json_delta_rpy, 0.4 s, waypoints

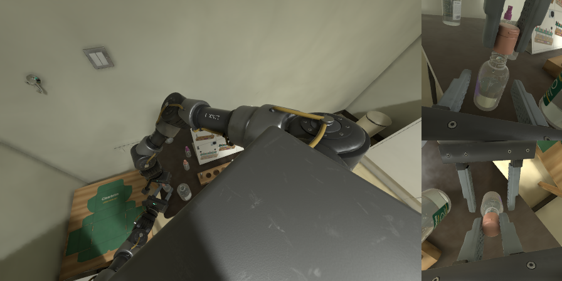R 465 -46 103, 0 0 -100, 79 62 0, 22. L 461 -38 41, 46 -86 -22, -88 -47 0, 57. Base. Head -44 54. Camera 103 -52 864, 42 -40 -81, -70 -72 0

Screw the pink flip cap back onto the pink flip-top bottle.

{"right": {"position": {"x": 0.8, "y": 0.4, "z": -3.1}, "grip": 0.12}, "left": {"position": {"x": 6.2, "y": -10.2, "z": -3.0}, "rotation": {"roll": 0.1, "pitch": 0.0, "yaw": 0.1}}, "base": {"forward": -0.1, "left": 0.0, "turn_left": 0.0}, "head": {"pan": 0.1, "tilt": 0.0}}
